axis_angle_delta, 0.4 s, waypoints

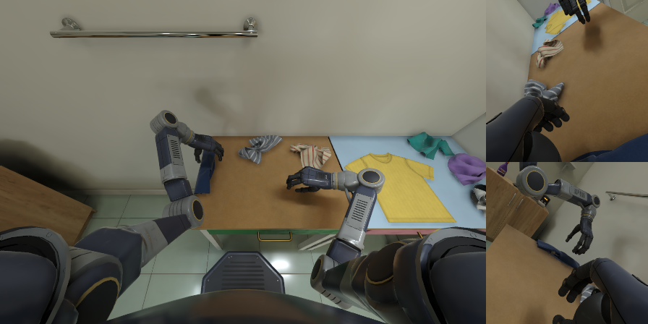R 391 -199 873, 14 43 -89, 27 85 46, 24, tips 15 27 124, 24 67 125, 6 66 125, -10 40 66, -21 39 59. L 526 147 876, 0 0 -100, -18 98 0, 76, tips 15 -1 125, 21 -92 125, 4 -92 125, -13 -92 122, -27 -93 107. Base. Head 0 54. Camera 106 0 1447, 58 0 -82, 0 -100 0

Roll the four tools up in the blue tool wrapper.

right gripper: 2.5; thumb: -0.1 -0.1 0.1; middle: 0.0 0.0 0.0; ring: 0.0 0.0 0.0; little: 0.0 0.0 0.0
left position: 1.2 2.3 -2.7; rotation: 0.00 0.03 -1.00 8.2; gripper: 7.6; thumb: 0.0 0.0 0.0; index: 0.0 0.0 0.0; middle: 0.0 0.0 0.0; ring: 0.0 0.0 0.0; little: 0.0 0.0 0.0
base: 0.0 0.0 0.0
head: -0.1 0.0
